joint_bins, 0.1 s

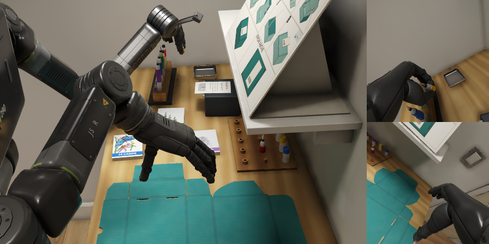R joints 89 60 -78 133 61 -87 72, 408 -200 261, 0 0 -100, 100 0 0, 96, tips 15 -12 123, 21 106 124, 4 106 125, -13 107 122, -28 104 102. L joints 32 16 22 93 -36 -87 51, 481 579 164, 19 25 -95, -6 -96 -27, 10, tips 15 -33 124, 23 -59 126, 6 -58 125, -10 -42 59, -22 -40 53. Torso joints 314. Base. Camera 384 -882 807, 5 84 -54, 99 -9 -5

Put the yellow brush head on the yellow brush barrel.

128 128 128 128 128 128 128 255 128 128 128 128 128 128 128 128 128 128 128 128 128 128 128 135 131 132 118 125 122 131 0 128 128 128 128 128 128 128 128 128 128 128 128 128 128 128 128 128 128 128
